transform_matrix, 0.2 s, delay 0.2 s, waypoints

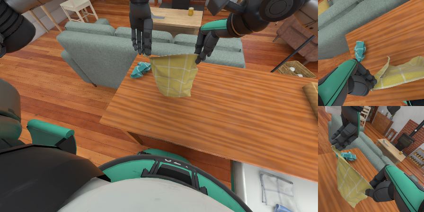R 472 -18 1029, -6 17 -98, 88 47 3, 0, tips 15 38 125, 17 51 125, 5 47 126, -13 47 122, -28 49 109. L 471 166 1028, -62 -14 -77, -73 -27 63, 0, tips 13 -46 122, 22 -47 124, 2 -51 127, -13 -47 122, -28 -49 109. Base. Head 15 54. Camera 122 19 1277, 46 15 -87, 26 -97 -3
right matrix: -0.463 0.884 -0.059 0.472 0.869 0.466 0.165 -0.018 0.174 0.026 -0.985 1.029; gripper: 0.000; thumb: 0.015 0.038 0.125; index: 0.017 0.051 0.125; middle: 0.005 0.047 0.126; ring: -0.013 0.047 0.122; little: -0.028 0.049 0.109
left matrix: 0.300 -0.725 -0.619 0.471 -0.952 -0.271 -0.144 0.166 -0.063 0.633 -0.772 1.028; gripper: 0.000; thumb: 0.013 -0.046 0.122; index: 0.022 -0.047 0.124; middle: 0.002 -0.051 0.127; ring: -0.013 -0.047 0.122; little: -0.028 -0.049 0.109
base: 0.000 0.000 0.000
head: 0.263 0.942

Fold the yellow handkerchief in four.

right matrix: -0.462 0.884 -0.073 0.466 0.869 0.468 0.164 -0.018 0.179 0.012 -0.984 1.020; thumb: 0.017 0.061 0.117; index: 0.019 0.036 0.120; middle: 0.004 0.042 0.123
left matrix: 0.301 -0.727 -0.616 0.464 -0.952 -0.271 -0.145 0.166 -0.062 0.630 -0.774 1.014; thumb: 0.017 -0.059 0.117; index: 0.020 -0.038 0.120; middle: 0.004 -0.043 0.122
